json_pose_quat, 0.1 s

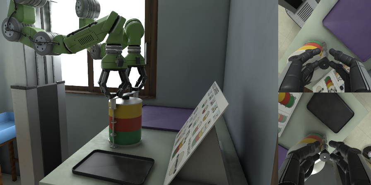R 473 -186 225, -1 0 -100, -68 -74 1, 20, tips 19 -17 146, 18 18 147, -18 20 147, -18 -20 147. L 467 4 226, 0 0 -100, 68 74 0, 19, tips 18 18 147, 18 -17 147, -18 -21 148, -18 20 147. Base. Camera 878 -874 384, -40 90 -19, 91 40 1
{"right": {"position": [0.473, -0.186, 0.225], "rotation": [0.002, 0.932, -0.364, -0.003], "gripper": 0.020, "thumb": [0.019, -0.017, 0.146], "index": [0.018, 0.018, 0.147], "middle": [-0.018, 0.020, 0.147], "ring": [-0.018, -0.020, 0.147]}, "left": {"position": [0.467, 0.004, 0.226], "rotation": [0.000, -0.362, -0.932, -0.002], "gripper": 0.019, "thumb": [0.018, 0.018, 0.147], "index": [0.018, -0.017, 0.147], "middle": [-0.018, -0.021, 0.148], "ring": [-0.018, 0.020, 0.147]}, "base": [0.000, 0.000, 0.000]}

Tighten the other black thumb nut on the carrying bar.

{"right": {"position": [0.475, -0.184, 0.226], "rotation": [-0.002, 0.953, -0.302, 0.001], "gripper": 0.011, "thumb": [0.019, -0.013, 0.144], "index": [0.018, 0.010, 0.143], "middle": [-0.018, 0.010, 0.143], "ring": [-0.018, -0.010, 0.143]}, "left": {"position": [0.466, 0.002, 0.226], "rotation": [0.001, -0.305, -0.952, -0.002], "gripper": 0.010, "thumb": [0.018, 0.014, 0.144], "index": [0.018, -0.009, 0.143], "middle": [-0.018, -0.009, 0.143], "ring": [-0.018, 0.009, 0.142]}}
